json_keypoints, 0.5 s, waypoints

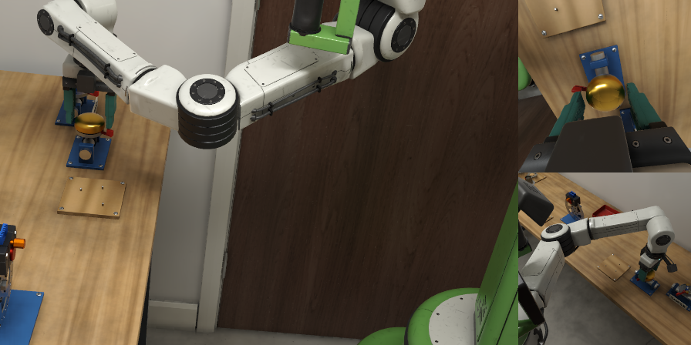R 834 80 83, 0 0 -100, 99 15 0, 66. Camera 340 1433 936, 9 -83 -55, -97 -19 12
{"arm": {"points": [834.3, 80.4, 203.5, 791.7, 74.2, 83.6, 876.4, 86.7, 83.4]}}

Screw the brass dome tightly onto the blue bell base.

{"arm": {"points": [834.4, 80.5, 203.8, 800.2, 73.6, 83.9, 868.4, 87.0, 83.8]}}
